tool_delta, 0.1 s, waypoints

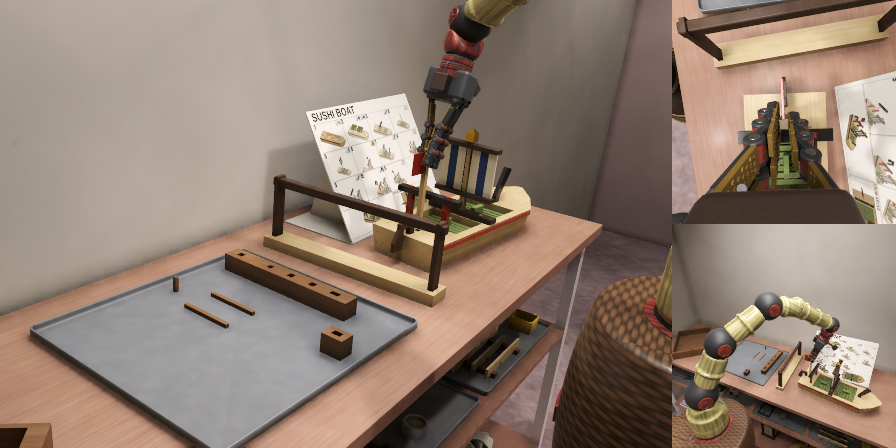R 212 345 1335, -22 95 -24, -74 0 67, 8. Camera 562, 3 35 94, 100 -8 0

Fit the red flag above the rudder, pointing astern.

R500500501500500500492
